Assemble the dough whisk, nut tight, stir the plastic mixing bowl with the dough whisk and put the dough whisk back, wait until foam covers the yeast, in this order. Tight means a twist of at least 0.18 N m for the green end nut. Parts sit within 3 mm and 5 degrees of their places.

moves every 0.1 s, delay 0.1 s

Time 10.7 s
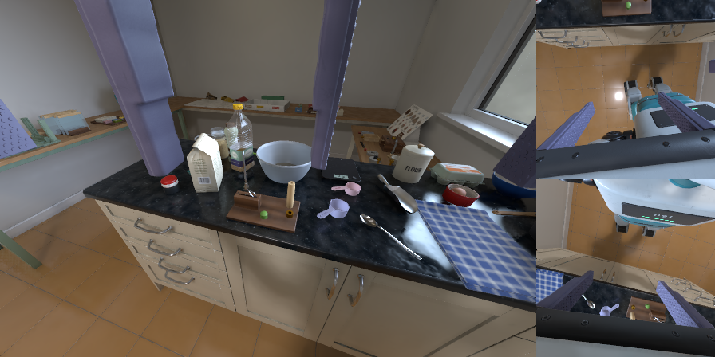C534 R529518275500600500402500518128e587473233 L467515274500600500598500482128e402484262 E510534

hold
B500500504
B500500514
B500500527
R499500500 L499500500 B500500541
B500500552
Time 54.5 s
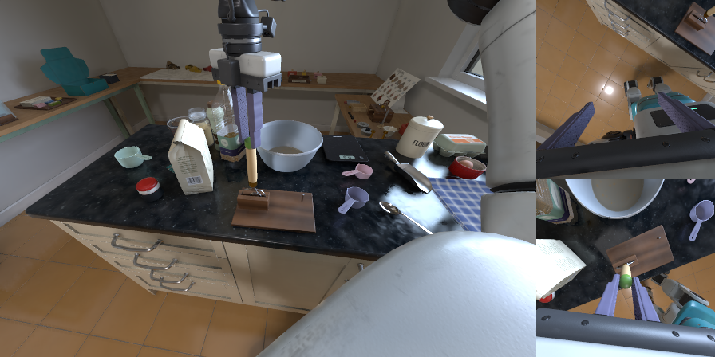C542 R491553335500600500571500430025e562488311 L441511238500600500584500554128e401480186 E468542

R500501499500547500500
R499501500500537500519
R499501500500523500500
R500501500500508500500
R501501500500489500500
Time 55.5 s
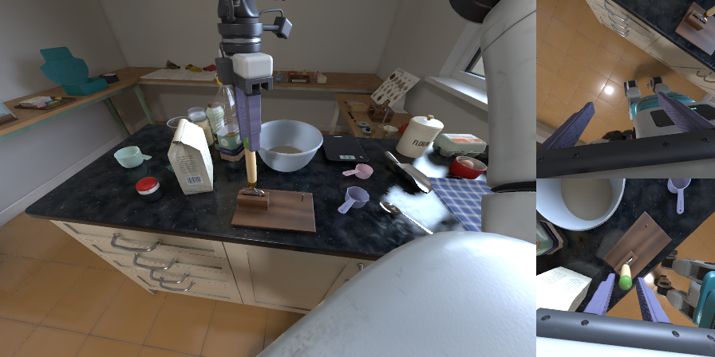C542 R490553335500600500556500417044e562488311 L441511238500600500584500554128e401480186 E468542

R500500500500442500500
R500500500500442500500
R500500500500442500500e501508506
R500500500500443500500
R500500500500443500500
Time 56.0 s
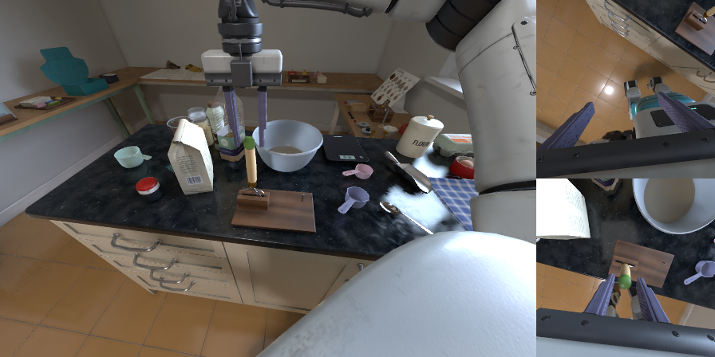C542 R491554335500600500599500512044e563495316 L441511238500600500584500554128e401480186 E468542

R500501500500442500500
R500501500500442500500e500509505
R500500500500442500500
R500499500500442500500
R500500501500443500500
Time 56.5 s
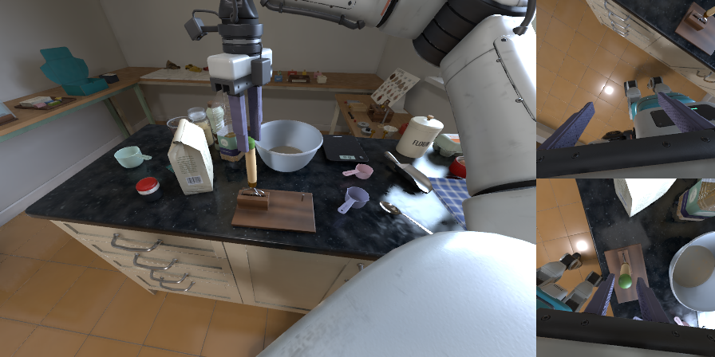C542 R490554335500600500536500593044e563500319 L441511238500600500584500554128e401480186 E468542

R500500500500443500500e499506503
R500500500500442500500
R500500499500442500500
R500501500500442500500
R500501500500442499500e498506503
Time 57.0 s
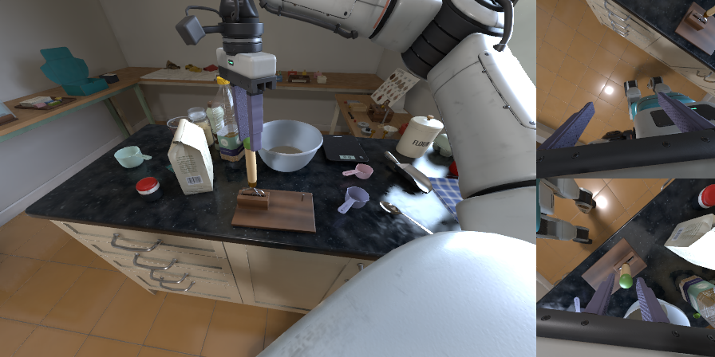C542 R490553335500600500435500576044e562505322 L441511238500600500584500554128e401480186 E468542

R500500500500443499500
R500500500500443500500
R500500500500442500500e501498499
R500500500500442500500
R499499500500444500500
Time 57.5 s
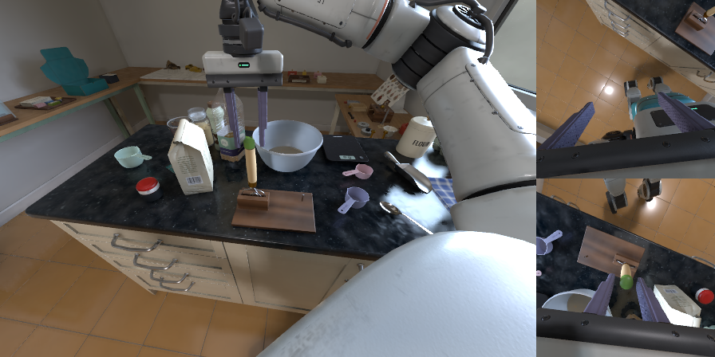C542 R491554335500600500402500478044e562507323 L441511238500600500584500554128e401480185 E468542

R500500500500452500500e499504502
R500501500500462500460
R500500500500477500460
R500500500500490500460
R500500500500497500500
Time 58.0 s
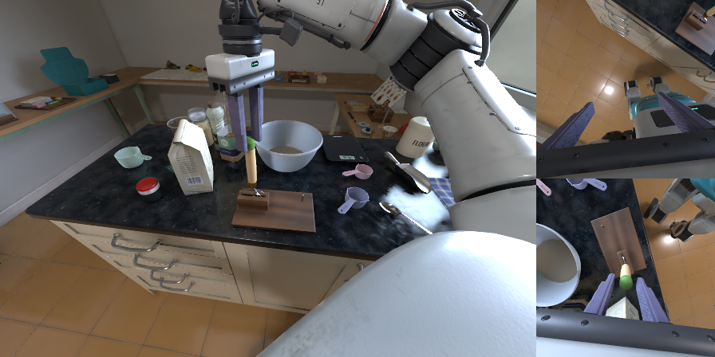C542 R490554335500600500447500415044e561509324 L441511238500600500584500554128e401480186 E468542

R500500500500499500472
hold
hold
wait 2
R500500500501514500500
R500500500500530500500
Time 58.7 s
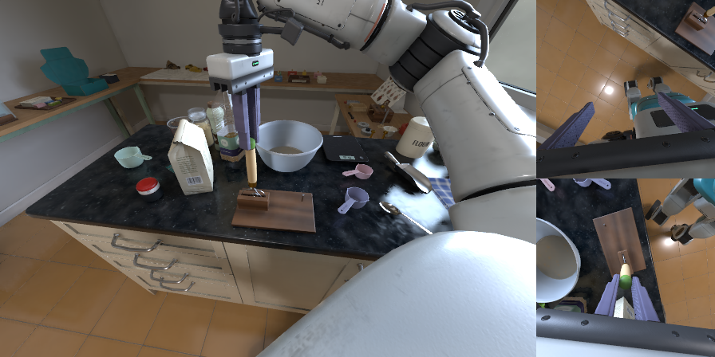C542 R490554335500600500449500414025e561509324 L441511238500600500584500554128e401480186 E468542

R500500500500543500500e502493497
R500500500500551500500
R500500500500555500500
R501500501500556500500
R501500501500556500500e502490495
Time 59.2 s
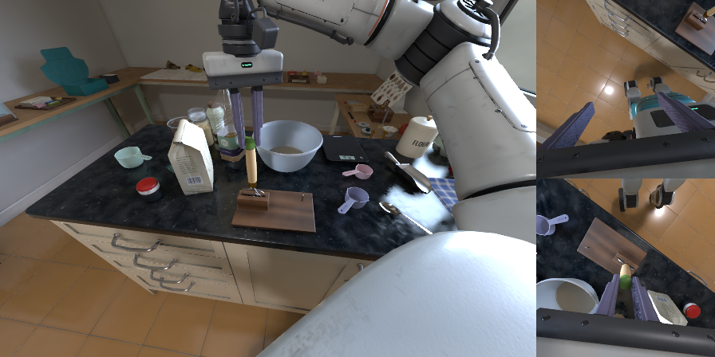C542 R490554335500600500403500476025e562507323 L441511238500600500584500554128e401480186 E468542

R500500500500556500500
R500500500500556500500
R500500500500556500500
R500500500500556500500e501490495
R500500500500556500500
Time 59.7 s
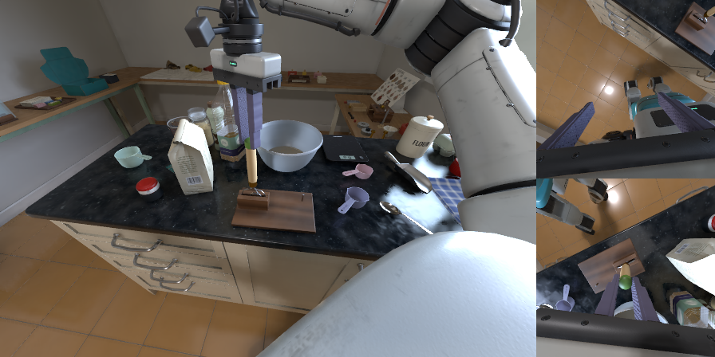C542 R491554335500600500431500573025e563502321 L441511238500600500584500554128e401480186 E468542

R500500500500556500500
R500500500500556500500
R500500500500556500500e500489494
R500500500500556500500
R500500500501556500500
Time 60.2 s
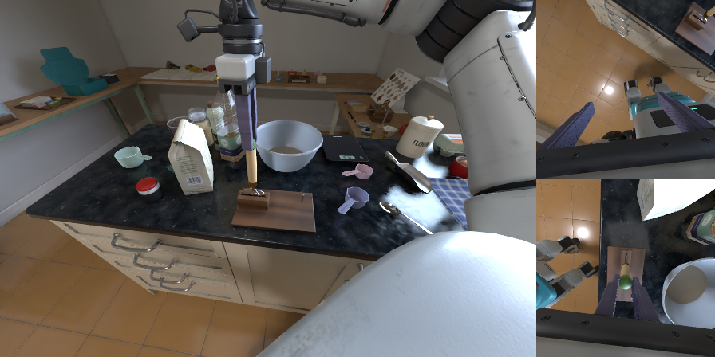C542 R490554335500600500529500596025e563497318 L441511238500600500584500554128e401480186 E468542

R500500500501556500500
R500500501500556500500e499488492
R500500501500556500500
R500500500500556500500
R500500500500555499500
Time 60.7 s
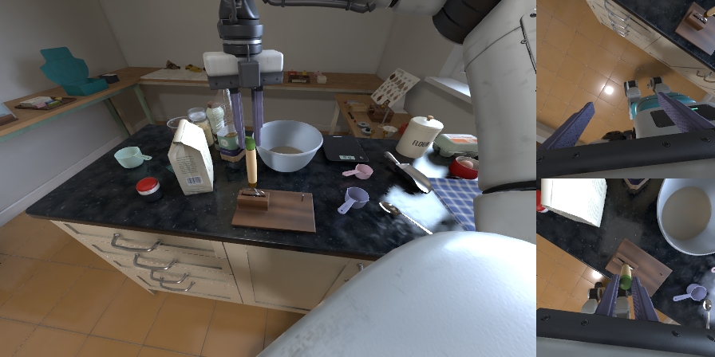C542 R490554335499600500597501522025e563492314 L441511238500600500584500554128e401480186 E468542

R500500500500556499500e496487490
R501500500500556500500e498493494
R501500500500556500500
R500500500500554500500e500501501
R500500500500547500500
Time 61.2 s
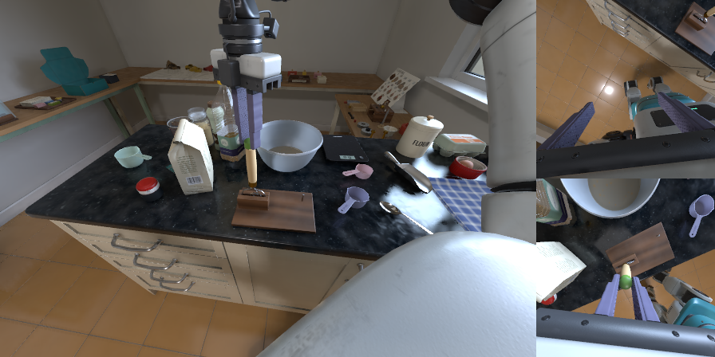C542 R491554335500600500568500427025e562487311 L441511238500600500584500554128e401480186 E468542

R500500500500537500519
R500500500500522500500
hold
R500500500500489500500
R500500500500472500500
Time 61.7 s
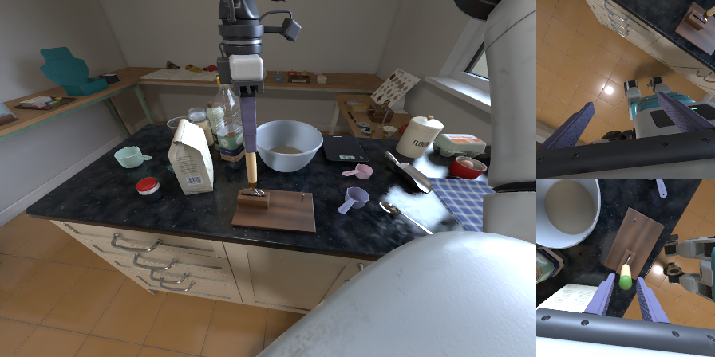C542 R491554335500600500519500402044e562486310 L441511238500600500584500554128e401480186 E468542

R500500500500457500500
R500500500500447500500
R500500501500443500500
R500501501500442500500e501510507
R500501500500442500500
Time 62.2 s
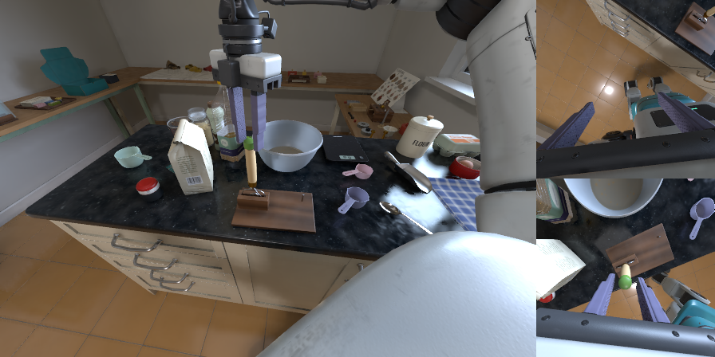C542 R491554335500600500589500455044e563493315 L441511238500600500584500554128e401480186 E468542

R500500499501442500500
R500500500501442500500
R500500500500443500500
R500500500500443500500e499508505
R500500500500442500500
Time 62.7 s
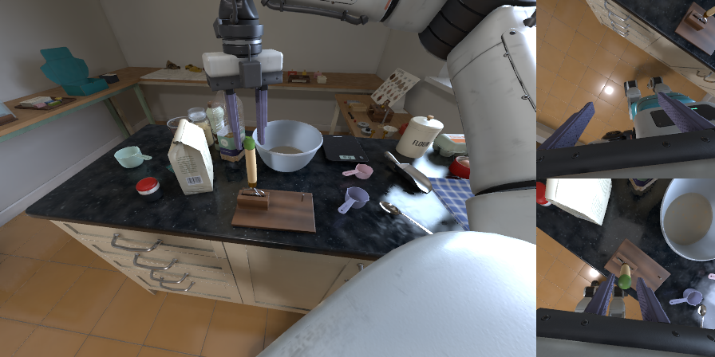C542 R490554335500600500587500549044e563498318 L441511238500600500584500554128e401480186 E468542

R500500500500442500500
R500500500500442500500
R500500500500442499500e499506503
R500500500500443499500
R500500500500443500500
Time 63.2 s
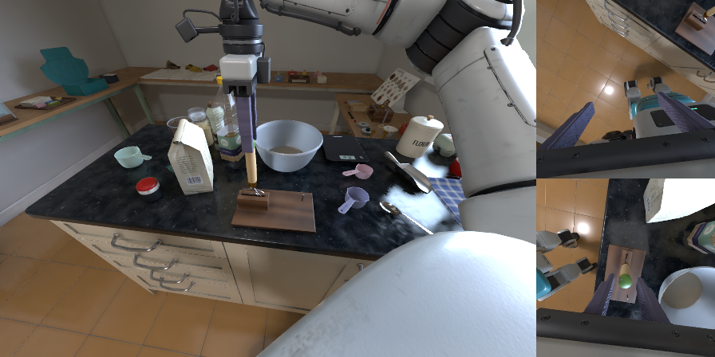C542 R490554335500600500497500600044e563502321 L441511238500600500584500554128e401480186 E468542

R500501500500442500500
R500500500500442500500e499506503
R500500500500442500500
R500500500500442500500
R500501500500442499500e498505502
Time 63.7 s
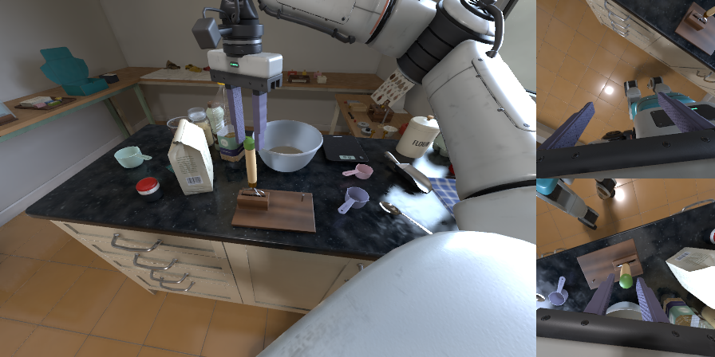C542 R491554335500600500410500545044e562507323 L441511238500600500584500554128e401480186 E468542

R500500500500443499500e499496498
R500499500500443500500
R499499499500442500500
R500501500500443500500e499504502
R500501500500452500500
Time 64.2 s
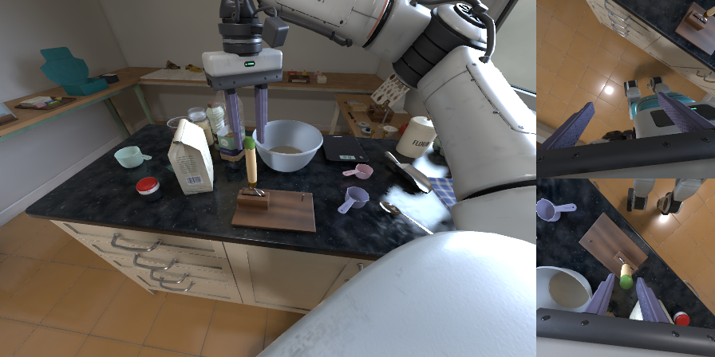C542 R490554335500600500419500442044e561508324 L441511238500600500584500554128e401480186 E468542

R500500500500463500460
R500500500500477500460
R500500500500489500460
R500500500500497500464
hold
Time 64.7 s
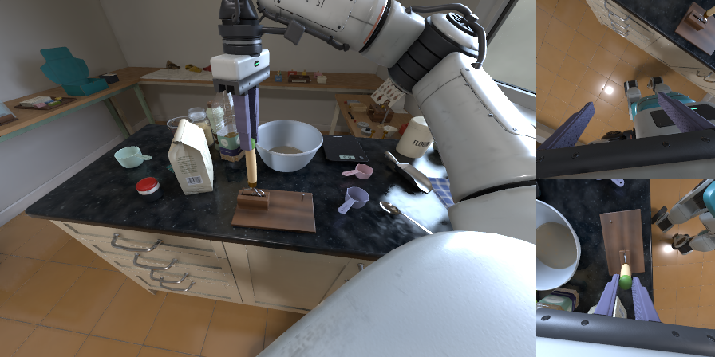C542 R490554335500600500465500406025e561510324 L441511238500600500584500554128e401480186 E468542

hold
hold
hold
R500500500500514500500
R500500500500530500500
R500500500500544500500
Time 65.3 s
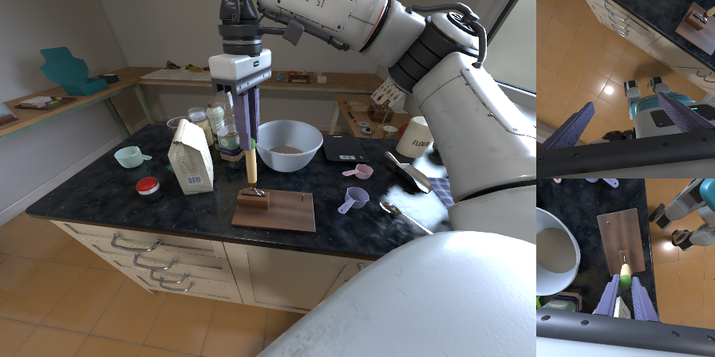C542 R490554335500600500446500416025e561510324 L441511238500600500584500554128e401480186 E468542

R500500500500553500500e501492497
R500500500500557500500
R500500500500558500500
R500500501500558500500e501491496
R500500501500557500500
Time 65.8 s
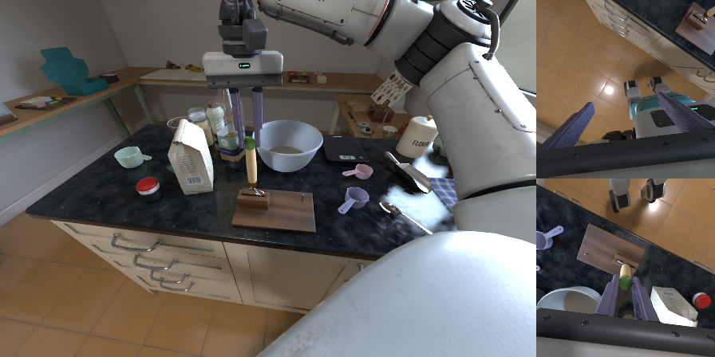C542 R490554335500600500400500493025e562507323 L441511238500600500584500554128e401480186 E468542

R500500500500557500500
R500500500500558500500
R500500500500558500500e502490495
R500500500500558500500
R500500500501558500500
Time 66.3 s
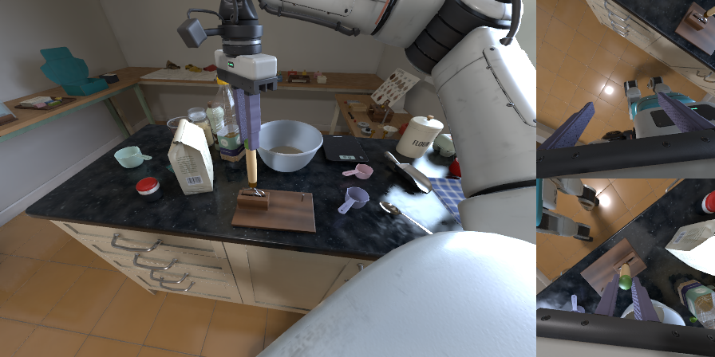C542 R490554335500600500447500585025e562502321 L441511238500600500584500554128e401480186 E468542

R500500500501558500500
R500500501500558500500e501490494
R501500501500557500500
R500500500501557500500
R500500500501558500500e500488493
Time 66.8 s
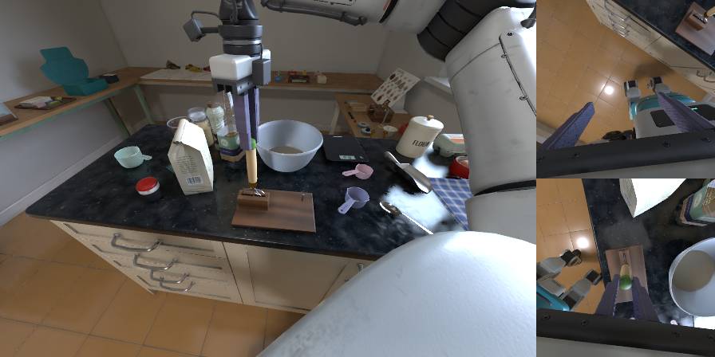C542 R491554335500600499550501587025e563497318 L441511238500600500584500554128e401480186 E468542

R500500500501558500500
R500500500501558500500
R500500500500558500500e498488491
R500500501500558500500
R500500500500557500500
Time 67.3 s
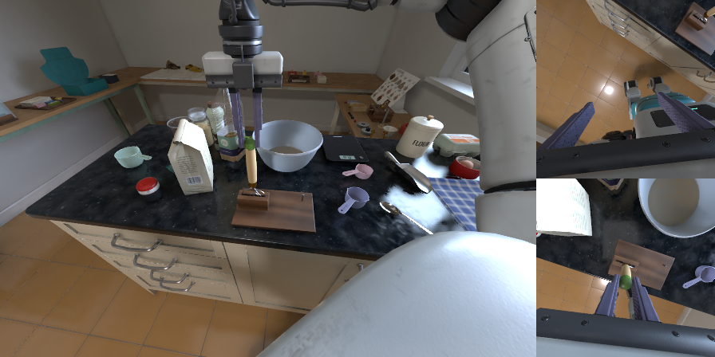C542 R490554335500600500600500496025e563491314 L441511238500600500584500554128e401480186 E468542

R500500500500557500500
R500500500500558500500e498495496
R500500500500556500500
R500500500500548500500
R500500500500538500519
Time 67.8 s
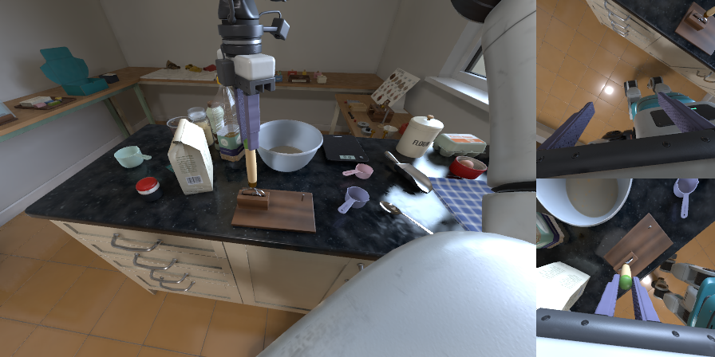C542 R490554335500600500546500411025e562487311 L441511238500600500584500554128e401480186 E468542

R500500500500523500500
hold
R500500500500489500500
R500500500500472500500
R500500501500457500500
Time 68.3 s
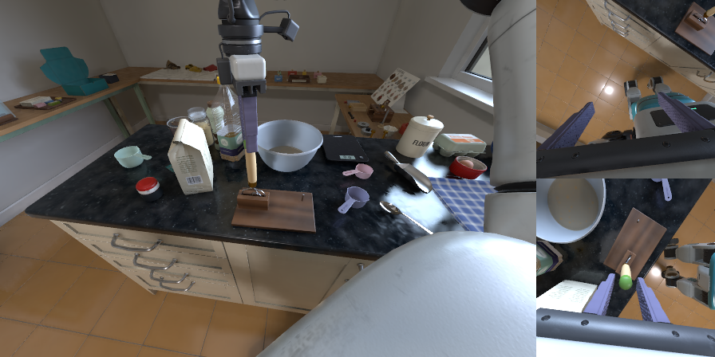C542 R490554334500600500532500405044e561485309 L441511238500600500584500554128e401480186 E468542

R500500501500447500500
R500500500500443500500e502510508
R500500500500442500500
R500500500501442500500
R500500500501442500500
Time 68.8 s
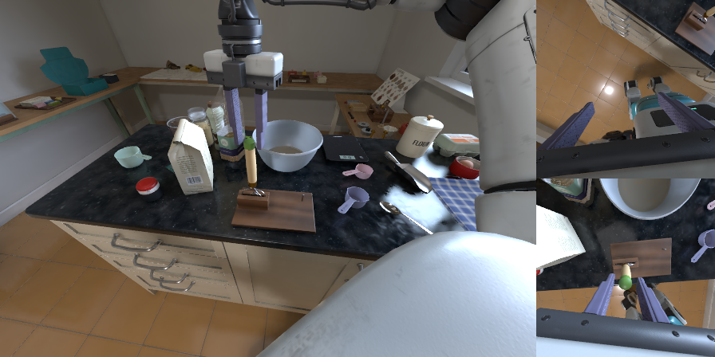C542 R490554335500600500597500476044e562491314 L441511238500600500584500554128e401480186 E468542

R500500500500442500500
R501500500500443499500e500508506
R500500500500443500500
R500500499500442500500
R500501500500442500500e499509505
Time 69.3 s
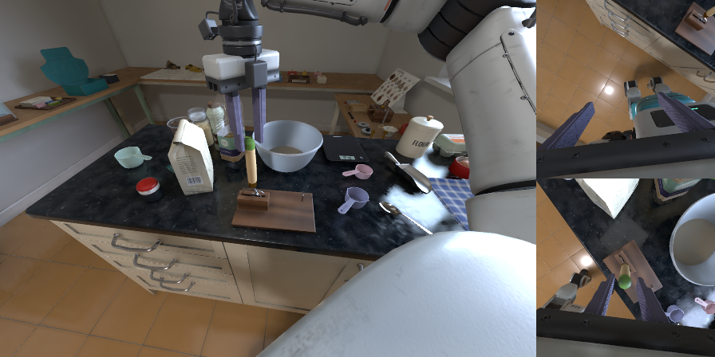C542 R490554335500600500567500575044e563497318 L441511238500600500584500554128e401480186 E468542

R500501500500442500500
R500500500500442500500
R500500500500442499500
R500500500500443499500e498506503
R500500500500443500500
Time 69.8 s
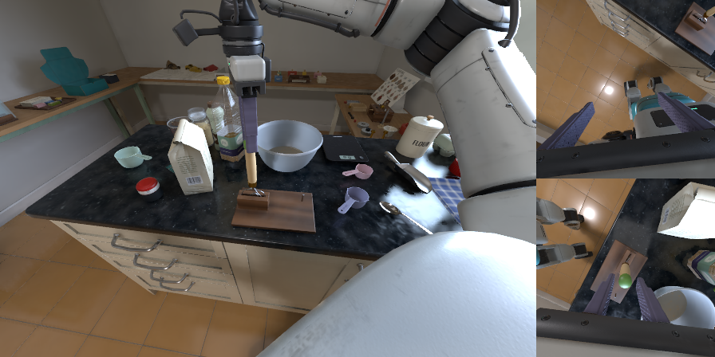C542 R490554335500600500465500594044e563503321 L441511238500600500584500554128e401480186 E468542

R500500500500442500500
R500500500500442500500
R500500500500442499500e498506503
R500500500500442499500
R500500500500442500500
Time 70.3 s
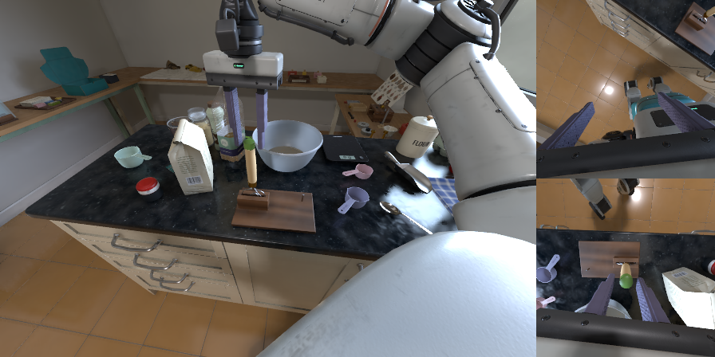C542 R491554335500600501401500513044e562507323 L441511238500600500584500554128e401480186 E468542

R500500500500443500500e500498499
R500500500500443500500
R499499500500444500500e499500500
R500501500500452499500
R500501500500462500460
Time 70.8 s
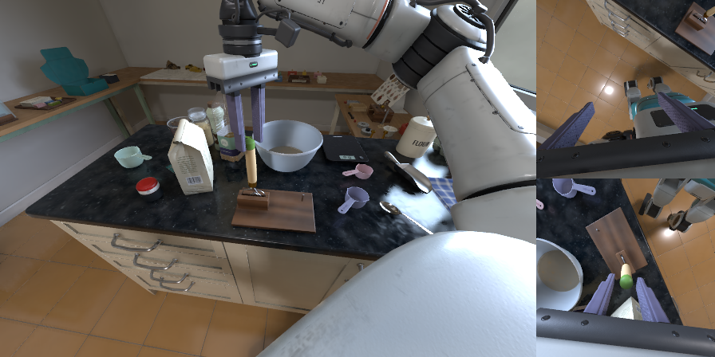C542 R490554335500600500440500420044e562508323 L441511238500600500584500554128e401480186 E468542

R500500500500477500460
R500500500500490500460
R500500500500496500500
R500500500500499500474
hold
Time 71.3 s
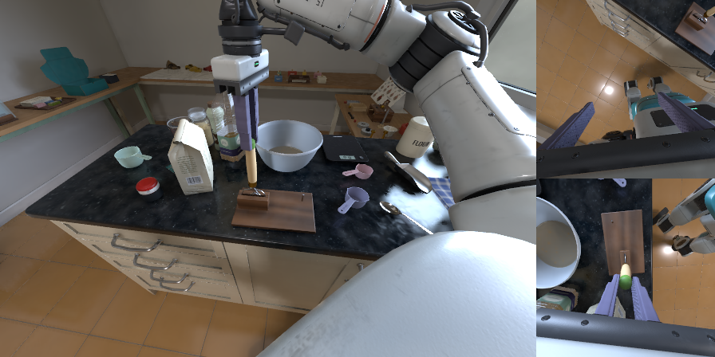C542 R490554335500600500467500406025e561509324 L441511238500600500584500554128e401480186 E468542

hold
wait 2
R500500500500514500500
R500500500500531500500
R500500500500544500500e502493497
R500500500500553500500
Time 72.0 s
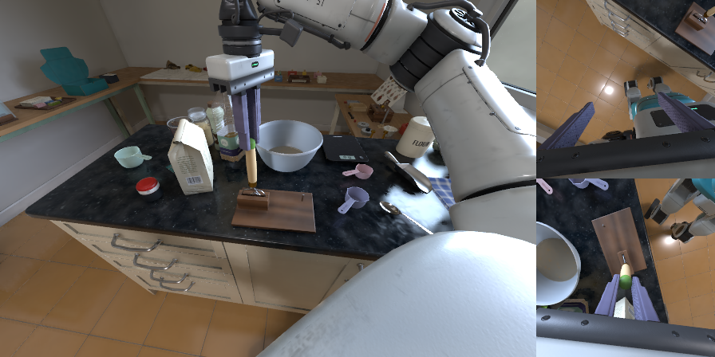C542 R490554335500600500432500426025e562508323 L441511238500600500584500554128e401480186 E468542

R500500500500557500500
R500500500500558500500e502492496
R500500500500558500500
R500500500501558500500
R500500501501558500500e501491496
